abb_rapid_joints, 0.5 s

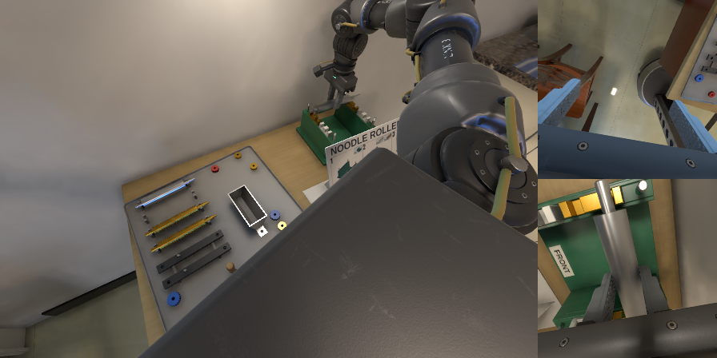R joints 103 65 -129 60 -69 17 13, 462 -687 140, 0 -1 -100, 96 -28 0, 30. L joints 150 51 -135 118 -80 33 136, 420 399 396, 0 0 -100, -17 -98 0, 110. Torso joints 807. Base. Head -42 56. Camera 104 -48 671, 42 -37 -83, -67 -74 0
T_ROB_R: MoveAbsJ [103.0,65.2,-128.8,60.4,-68.7,17.2,13.2], vmax, fine, tool0;
T_ROB_R: g_MoveTo 30.3;
T_ROB_L: MoveAbsJ [150.4,50.5,-134.8,117.9,-79.9,33.4,135.8], vmax, fine, tool0;
T_ROB_L: g_MoveTo 110.0;
Set_torso [807.2];
Set_base [0.0,0.0,0.0];
Set_head [-42.0,56.0];

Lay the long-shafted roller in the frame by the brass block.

T_ROB_R: MoveAbsJ [101.9,64.7,-128.8,59.4,-68.2,18.0,12.9], vmax, fine, tool0;
T_ROB_R: g_MoveTo 0.3;
T_ROB_L: MoveAbsJ [150.5,50.6,-134.8,117.9,-80.0,33.3,135.7], vmax, fine, tool0;
